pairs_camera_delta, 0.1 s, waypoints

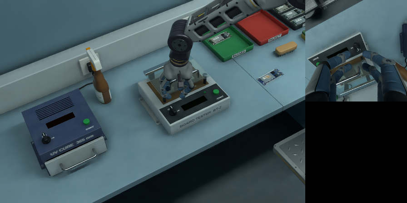R 78 -35 1388, -3 63 78, -100 4 -8, 28, tips 18 -21 146, 18 23 146, -18 23 146, -18 -19 146. Camera 2029, -9 -67 -73

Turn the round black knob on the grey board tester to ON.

position x=-10 y=+29 z=+15 rotation rx=-3.9 ry=-8.8 rz=-19.1 grip=+2 thumb thumb_x=+0 thumb_y=-2 thumb_z=+1 index index_x=+0 index_y=+1 index_z=+1 middle middle_x=+0 middle_y=+0 middle_z=+0 ring ring_x=+0 ring_y=-4 ring_z=+1
